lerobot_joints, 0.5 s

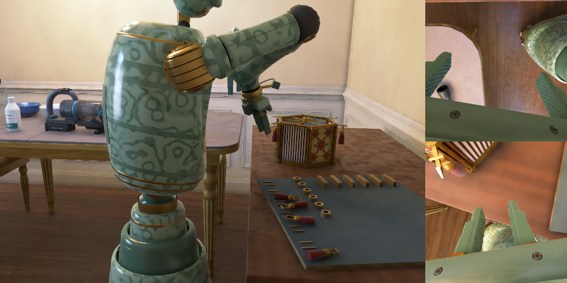R joints 122 -3 -112 119 97 -77 135, 370 65 147, 37 10 -92, 24 -97 -1, 31. L joints 21 86 8 130 149 -135 62, 341 393 241, 1 -1 -100, -50 -87 0, 110. Torso joints 276. Base. Camera -28 -1171 435, 17 95 -25, 98 -17 1
{"right_j1.pos": 122.3, "right_j2.pos": -3.4, "right_j3.pos": -112.4, "right_j4.pos": 118.9, "right_j5.pos": 97.3, "right_j6.pos": -77.3, "right_j7.pos": 134.8, "right_grip.pos": 28, "left_j1.pos": 20.8, "left_j2.pos": 85.7, "left_j3.pos": 8.0, "left_j4.pos": 130.0, "left_j5.pos": 149.4, "left_j6.pos": -135.2, "left_j7.pos": 62.0, "left_grip.pos": 100, "t1.pos": 276.0, "forward.pos": 0.0, "left.pos": 0.0, "turn_left.pos": 0.0}

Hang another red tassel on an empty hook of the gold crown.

{"right_j1.pos": 120.0, "right_j2.pos": 25.1, "right_j3.pos": -119.8, "right_j4.pos": 132.3, "right_j5.pos": 101.3, "right_j6.pos": -73.8, "right_j7.pos": 114.9, "right_grip.pos": 28, "left_j1.pos": 20.9, "left_j2.pos": 85.9, "left_j3.pos": 7.8, "left_j4.pos": 130.0, "left_j5.pos": 149.4, "left_j6.pos": -135.1, "left_j7.pos": 62.0, "left_grip.pos": 100, "t1.pos": 275.6, "forward.pos": 0.0, "left.pos": 0.2, "turn_left.pos": 0.0}
